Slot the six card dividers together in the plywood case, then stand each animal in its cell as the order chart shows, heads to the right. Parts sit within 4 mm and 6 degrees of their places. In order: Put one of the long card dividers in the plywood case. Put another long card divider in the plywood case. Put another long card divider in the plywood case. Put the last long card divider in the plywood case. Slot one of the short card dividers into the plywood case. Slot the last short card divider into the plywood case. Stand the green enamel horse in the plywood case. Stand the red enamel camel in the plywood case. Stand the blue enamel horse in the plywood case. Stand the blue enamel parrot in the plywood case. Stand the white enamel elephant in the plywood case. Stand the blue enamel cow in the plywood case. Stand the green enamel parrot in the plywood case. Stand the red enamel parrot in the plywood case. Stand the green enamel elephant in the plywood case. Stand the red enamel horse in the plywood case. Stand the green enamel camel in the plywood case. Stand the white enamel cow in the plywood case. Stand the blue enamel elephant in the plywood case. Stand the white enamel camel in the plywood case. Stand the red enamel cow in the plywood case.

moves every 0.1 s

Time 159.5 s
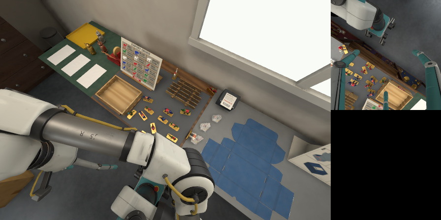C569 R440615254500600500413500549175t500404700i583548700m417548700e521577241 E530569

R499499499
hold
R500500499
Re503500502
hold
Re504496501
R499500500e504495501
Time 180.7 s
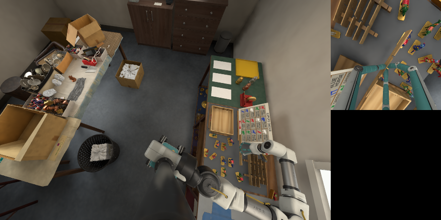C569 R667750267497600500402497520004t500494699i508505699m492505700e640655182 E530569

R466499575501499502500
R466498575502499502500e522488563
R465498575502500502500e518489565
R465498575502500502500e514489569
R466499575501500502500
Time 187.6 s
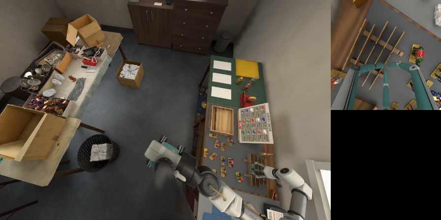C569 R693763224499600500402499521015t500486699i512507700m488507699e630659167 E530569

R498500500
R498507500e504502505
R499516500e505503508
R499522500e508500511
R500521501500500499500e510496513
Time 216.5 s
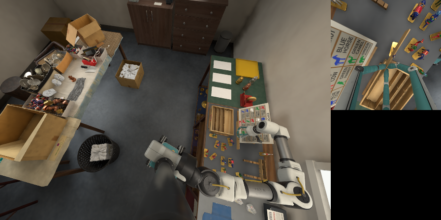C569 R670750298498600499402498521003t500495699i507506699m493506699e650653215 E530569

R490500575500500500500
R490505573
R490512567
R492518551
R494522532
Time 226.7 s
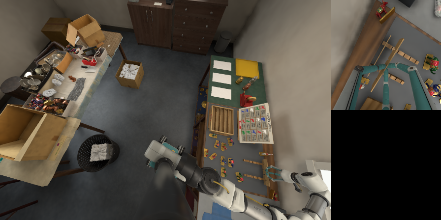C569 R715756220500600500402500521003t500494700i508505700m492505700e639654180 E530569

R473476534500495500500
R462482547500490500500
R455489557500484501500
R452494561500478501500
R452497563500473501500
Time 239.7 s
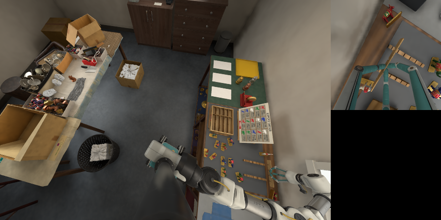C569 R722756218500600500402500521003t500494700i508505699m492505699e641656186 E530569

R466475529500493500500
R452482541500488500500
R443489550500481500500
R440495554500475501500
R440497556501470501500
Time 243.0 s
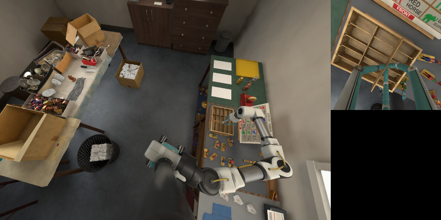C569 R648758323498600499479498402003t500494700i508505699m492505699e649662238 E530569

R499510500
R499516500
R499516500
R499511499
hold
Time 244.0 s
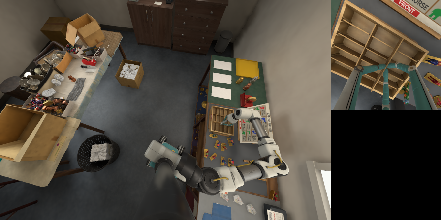C569 R649766323498600499479498402003t500494700i508504699m493505699e649665239 E530569

R498511499
R498511499
R498510500
R498507500
R499502500
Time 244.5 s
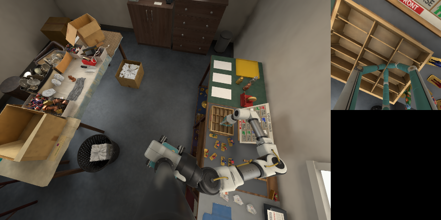C569 R649770323498600499479498402003t500494699i508504699m493505699e649667240 E530569

Rt500504498i500500501m499499501
Rt500506497
Rt500509497i500500502m498499502
Rt500511496i501498501m498497501
Rt500512496i501496501m497495501
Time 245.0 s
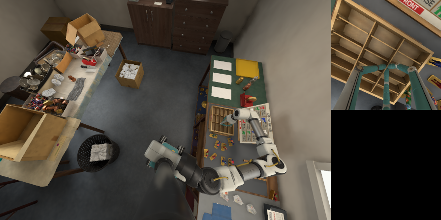C569 R649770324498600499479499402003t500495699i507507700m493506700e649667240 E530569

Rt500505498i501497500m499497500
Rt500499500i500500499m500500499
Rt500498500i501500499m499500499
Rt500498500i502501500m498501500
R498499498t500498500i504501501m496501501
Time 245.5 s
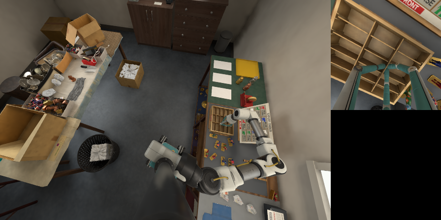C569 R649770323498600499479498402005t500492699i506507699m494507699e649667240 E530569

R498497498t500497500i505502501m495502501
R499490498t500495500i507503500m492502501
R499478499i508502500m491502501
R499461500t500497500i507501500m492501500
R498444501i504499500m497500500
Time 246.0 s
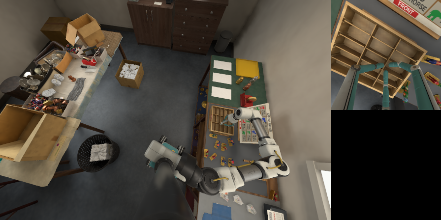C569 R649762323498600499479499402019t500487699i515509700m485508700e649665238 E530569

R498434500i499499500m502499500e503476491
R499430500500500501500i497499500e503472492
R499436500e502476494
R498449500
R498465500
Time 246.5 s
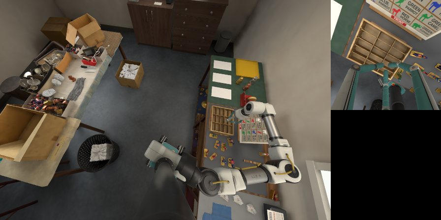C569 R649736323498600499479499402015t500486699i512507699m487507700e650655235 E530569

hold
hold
R499498499
hold
hold
B501502498
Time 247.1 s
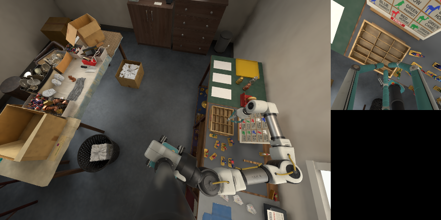C569 R649733323497600499479498402015t500486699i512507699m487507700e650654235 E530569

B505507493
B511515484
B517524475
B522532468
R495497502 B527538461
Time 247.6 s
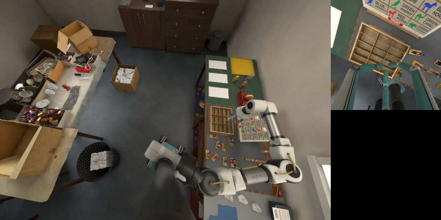C568 R646733325497600499479499402015t500486699i512507699m487507700e649653237 E530569

B532543455
B536547449
B538550445
B540552442
B542554441
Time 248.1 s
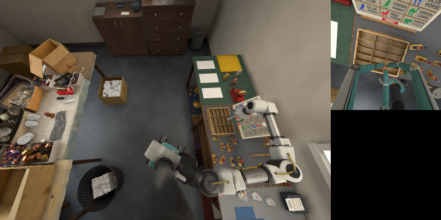C569 R648733324498600499479499402015t500486699i512507699m487507700e651653236 E530569

B543555441
B542554441
B540552443
B537549447
B534545452
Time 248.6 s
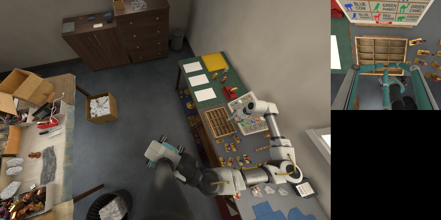C569 R649733323498600499479498402015t500486699i512507699m487507700e653653234 E530569

B530540457
B525535463
B520528470
B515520478
B509512487
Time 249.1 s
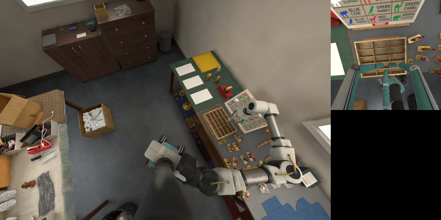C569 R650733322498600499479498402015t500486699i512507699m487507700e653654233 E530569

hold
hold
hold
hold
R496498501500500499500
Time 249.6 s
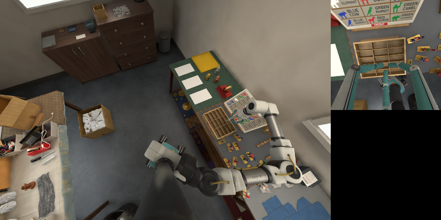C569 R649733323497600499479499402015t500486699i512507699m487507700e650654235 E530569

hold
hold
R498498500
hold
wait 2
E498500
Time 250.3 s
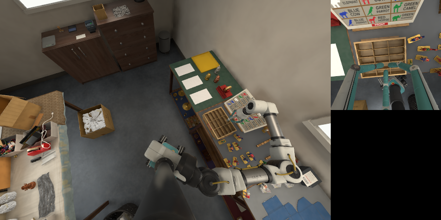C569 R649733323498600499479499402015t500486699i512507699m487507700e650653235 E530569

E483498
E457494
E424489
E392484
E367480
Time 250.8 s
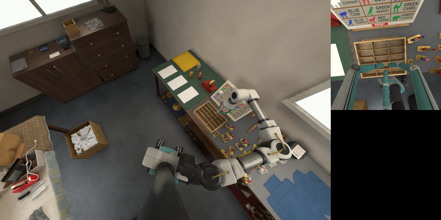C567 R622733356498600499505499400015t500486699i512507699m487507700e647654272 E515567

E352478
E347478
E354479
E370481
E397485
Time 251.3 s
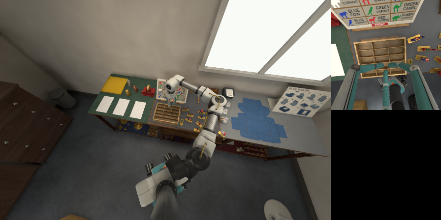C560 R507735401500600498574499433015t500486699i512507699m487507700e584655358 E470560

E431490
hold
hold
hold
hold
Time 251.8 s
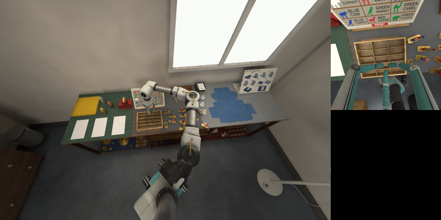C558 R468735395500600498588499452015t500486699i512507699m487507700e554655372 E456558

hold
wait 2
R516502500500501500500
R533505503500503500500
R556510506500507500500
R569512508501512500500
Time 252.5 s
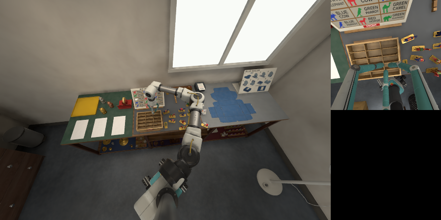C558 R481738397500600498585499448015t500486699i512507699m487507700e562656370 E456558

R577514509501518500500
R579514509501522500500
R580515508500524500500
R580515509500525500500
R580515509500525499500
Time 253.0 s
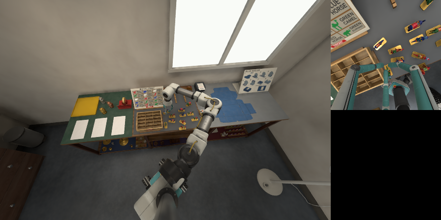C558 R515745402499600499563500423015t500486699i512507699m487507700e588657358 E456558

R580514509501525499500
R580514509501525499500
R580514509501525500500
R580514509501525500500
R580515509500524499500
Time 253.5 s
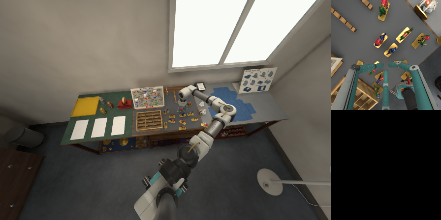C558 R549752407499600500530500405015t500486699i512507699m487507700e606655344 E456558

R579514509500521499500
R576514509500517499500e518501479
R564511507501511499500e514503483
R549508505501506500500e509503488
R528504502e503501496
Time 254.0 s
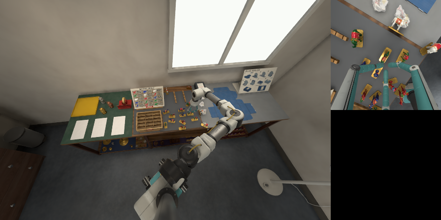C558 R577757411500600500511500401015t500486699i512507699m488507700e613654334 E456558

Re500500500
R503499499
hold
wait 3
R498499498
hold
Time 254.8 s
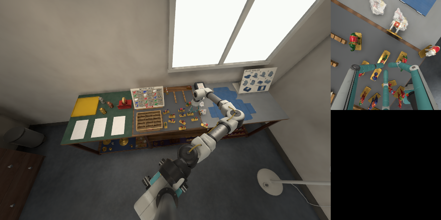C558 R579758411500600500510500401015t500486699i512507699m488507700e614654333 E456558

hold
hold
Rt500492500i499499500m501499500
hold
Rt500492500
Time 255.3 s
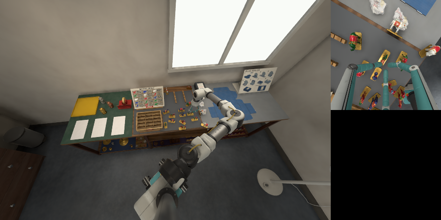C558 R579758411500600500511500401019t500479699i511507699m488506700e614654334 E456558

Rt500491500
Rt500490500
Rt500490500
Rt500490500
hold
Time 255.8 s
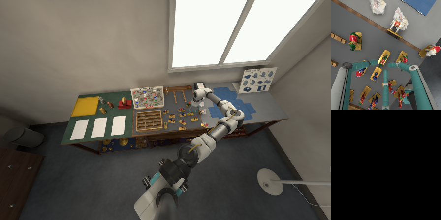C558 R579758411500600500511500401029t500464699i511506699m488506700e614654334 E456558

hold
hold
hold
R500510498
R500522497
R501531497500500499500
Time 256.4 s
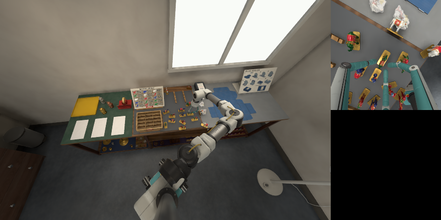C558 R579763411500600500511500401030t500462699i511506699m488506700e613654335 E456558

R500531498
R500523501
R499515502
R499506502
hold
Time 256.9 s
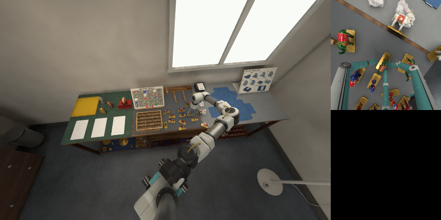C558 R579771412500600500510500401030t500462699i511506699m488506700e610655338 E456558

hold
hold
Rt500507501i495497500m506497500
Rt500503502
Rt500503502i495497500
Rt500504502
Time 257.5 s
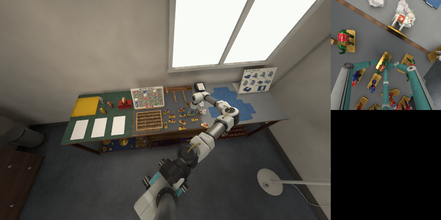C558 R579771412500600500511500401020t500466701i506503700m494504700e610655339 E456558

Rt500506501
Rt500507500
Rt500508500
Rt500508499
Rt500508499
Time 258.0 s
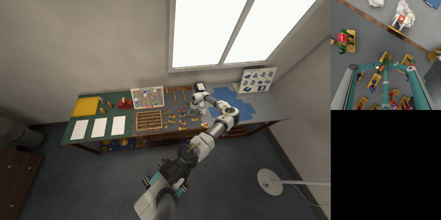C558 R579771412500600500510500401011t500478702i506503700m494504700e610655338 E456558

Rt500508499
Rt500508499
Rm501498499
R500499498m502496498
R500498498i499497499m502494498
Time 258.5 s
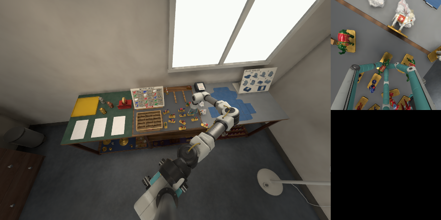C558 R579771412500600500511500401009t500482701i506505700m494505700e610655338 E456558

R500493498i499496499m503493498
R500486498i499494499m503492498
R499475498
R499467499e507500493
R500463498
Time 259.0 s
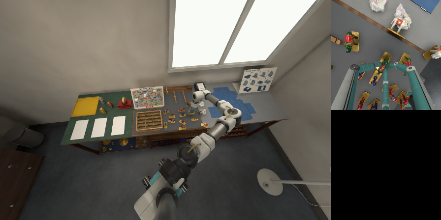C558 R579763412500600500511500401009t500480702i506502700m495503699e612654336 E456558

R499466498
R500477498
hold
hold
hold
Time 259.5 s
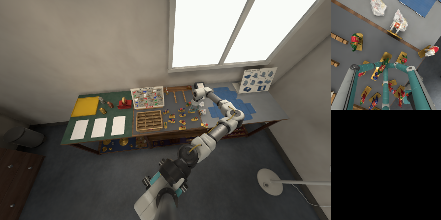C558 R579756412500600500510500401009t500480702i506502700m495503699e614654334 E456558

R491487498
R479478496
R459475494
R442481492
R429489491
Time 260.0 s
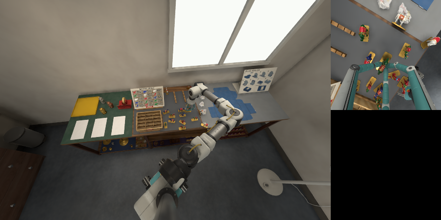C558 R564749410500600500510500401009t500480702i506502700m495503699e612654336 E456558

R424495491
R422498490
R423498490501500500500
R423498489
R423498489
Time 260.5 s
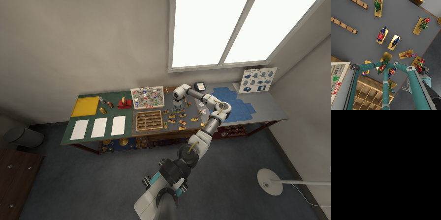C558 R531749406501600501510501401009t500480702i506502700m495503699e600656349 E456558

R423498489e456506535
R423498490501500499500e451505534
R423498490e447503533
R424498490
R424498490501500500500
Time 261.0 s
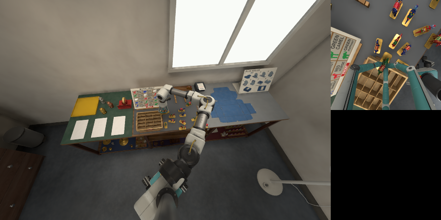C558 R498749402502600502510501401009t500480702i506502700m495503699e579658363 E456558

R424498490
R423498489501500500500
R423498489501500500500
R423498490
R423499490501500500500
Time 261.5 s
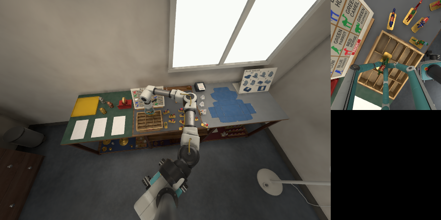C558 R465749398503600502510502401009t500480702i506502700m495503699e551660372 E456558

R425501490e430504504
R430504490
R445510492
R463515494
R482513497
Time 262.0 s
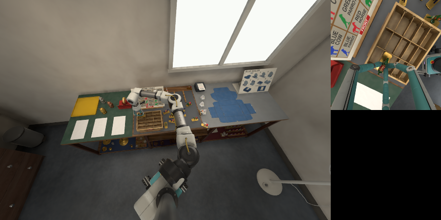C558 R441753395503600503510502401009t500480702i506502700m495503699e525663372 E456558

R493506498
hold
hold
R501498498501500500500
hold
